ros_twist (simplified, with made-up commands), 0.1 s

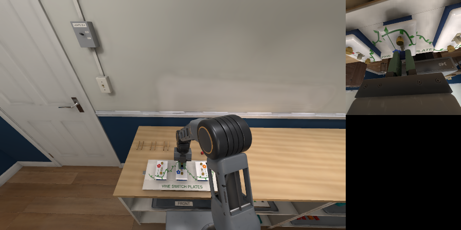R 386 116 94, -33 1 -94, -4 -100 0, 13. Base. Camera 27 167 731, 80 0 -60, 1 -100 0

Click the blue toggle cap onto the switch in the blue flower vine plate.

twist: {linear: {x: -0.003, y: -0.001, z: -0.018}, angular: {x: 0.00, y: 0.00, z: 0.00}}
gripper: {position: 0.000}
cmd_vel: {linear: {x: 0.000, y: 0.000}, angular: {z: 0.00}}
